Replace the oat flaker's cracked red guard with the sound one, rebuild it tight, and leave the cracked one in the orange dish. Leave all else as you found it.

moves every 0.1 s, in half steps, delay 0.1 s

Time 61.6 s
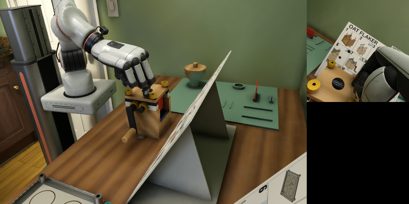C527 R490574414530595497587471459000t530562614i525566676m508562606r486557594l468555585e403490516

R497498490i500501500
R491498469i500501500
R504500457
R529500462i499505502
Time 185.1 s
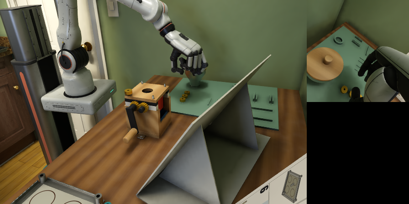C527 R531592482498600500591502458020t524538655i524595657m509562606r486557594l470555584e410490527

R495564497
R496546499
R496524499
hold
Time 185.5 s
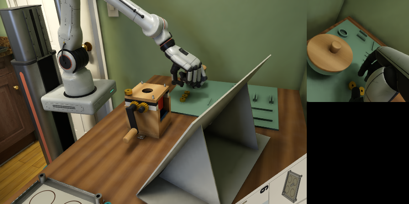C527 R531605482498600500591502458020t524538655i524595657m509562606r486557594l470555584e415491524

hold
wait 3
R498498498
hold
hold
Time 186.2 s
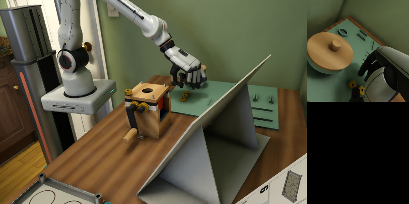C527 R531605482499600500591501458020t524538655i524595657m509562606r486557594l470555584e415491524

hold
R498508500
R498520500
R498526500
R498522500
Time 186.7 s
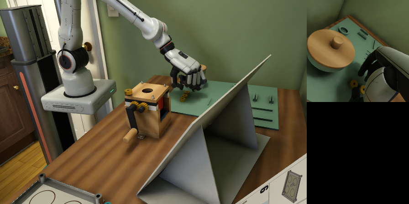C527 R531608482498600500591501458020t524538655i524595657m509562606r486557594l470555584e416491524

R498520500
R496518501
R498510500
hold
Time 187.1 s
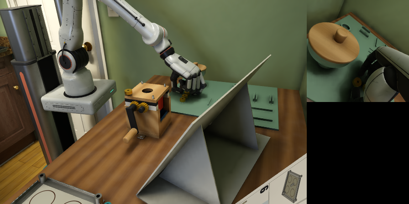C527 R531612482498600500591501458020t524538655i524595657m509562606r486557594l470555584e419492523

R498498500
hold
Rt501503500i500497500
Rt501505500i501495500
Ri500495500
Rt500503500i500495500
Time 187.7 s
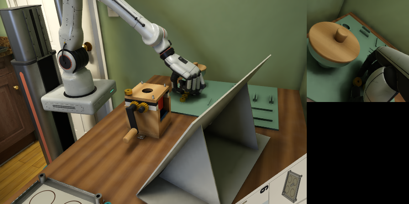C527 R531613482499600500591501458015t524541655i525592657m509562606r486557594l470555584e419492523

Rt500502500i500495500
Ri501495500
Rt500503500i501495500
Rt500503500i501495500
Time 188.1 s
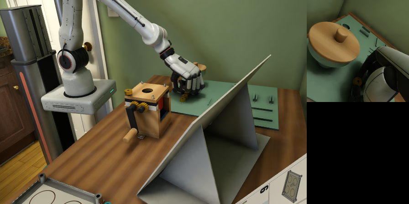C527 R531612482499600500591501458009t525544655i525587657m509562606r486557594l470555584e419492523

Rt500500499i500499499
Rt500502498i500497498m500500498r500500498l500500499
Rt500504497i500495497m500499495r500500496l500500496
Rt501506498r500500496l501500496
R498496500t500506498i501494498m500500495r500500496l501501496
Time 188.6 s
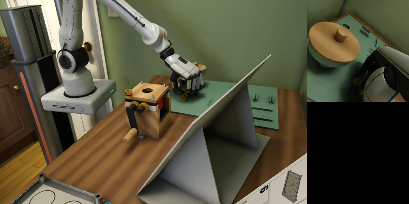C527 R531613482499600500591501458007t525544654i525585656m509561602r486557591l470555582e419492523

R498484500m500500495r500500496l501501496
R498466500r500500496
R500446500m500500496r500501496l500501497
R498430500m500500496r500501496l500501497
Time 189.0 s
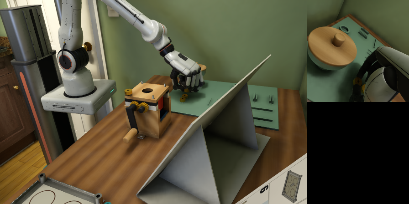C527 R531608482499600500591501458007t524545654i525585657m509561597r486557587l470556578e417491524

R498412500
R498402498m500500496r499501496l500501497
R497394490
R489396479i501494497m500501497r499501497l500501498
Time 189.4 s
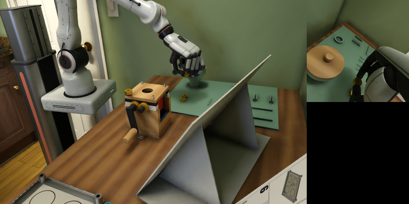C527 R530589482499600500591501458007t524545654i525585657m509561592r486558582l469558574e409490527

R478410457m500502498r500502498l500501499
R466428432
R460456415
R454480404m500501499r499502499
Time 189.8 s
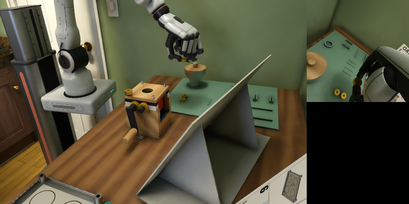C527 R525571471499600500591501458008t524545654i525584656m509563589r486560580l469559573e404489528

R452494402
R452498402
R450500402
R450498402
